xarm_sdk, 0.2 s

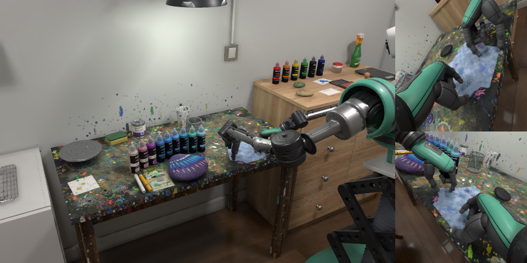R 455 301 25, -14 43 -89, 88 46 8, 25, tips 15 19 124, 15 75 126, 6 44 74, -10 40 64, -22 40 58. L 494 422 23, 8 -6 -99, -69 71 -10, 18, tips 15 -24 124, 15 -70 125, 6 -43 74, -10 -41 64, -21 -39 59. Camera -598 1181 812, 79 -41 -45, -46 -89 0
right.set_servo_cartesian([455.1, 301.3, 24.7, 174.7, -26.4, 120.1])
right.set_gripper_position(226)
right.move_thumb(14.8, 18.9, 124.4)
right.move_index(15.1, 74.9, 125.6)
right.move_middle(6.5, 43.8, 74.2)
right.move_ring(-9.8, 40.4, 63.9)
right.move_little(-21.8, 39.8, 57.8)
left.set_servo_cartesian([493.8, 421.9, 22.9, -174.1, 0.9, -135.9])
left.set_gripper_position(157)
left.move_thumb(14.9, -23.9, 124.0)
left.move_index(14.9, -70.1, 125.0)
left.move_middle(6.5, -43.3, 73.9)
left.move_ring(-10.0, -41.0, 63.9)
left.move_little(-21.3, -39.2, 58.8)

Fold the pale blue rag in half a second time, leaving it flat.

right.set_servo_cartesian([453.0, 297.0, 37.3, 174.8, -26.4, 120.1])
right.move_thumb(14.6, 18.3, 124.6)
right.move_index(15.2, 74.4, 125.6)
right.move_middle(6.5, 43.9, 74.4)
right.move_ring(-9.8, 40.4, 65.2)
right.move_little(-21.7, 40.1, 58.0)
left.set_servo_cartesian([493.6, 423.4, 34.4, -174.1, 0.9, -135.8])
left.set_gripper_position(150)
left.move_thumb(14.9, -24.4, 124.0)
left.move_index(15.1, -69.0, 125.6)
left.move_middle(6.4, -43.5, 74.3)
left.move_ring(-10.0, -40.9, 65.2)
left.move_little(-21.0, -39.0, 59.4)
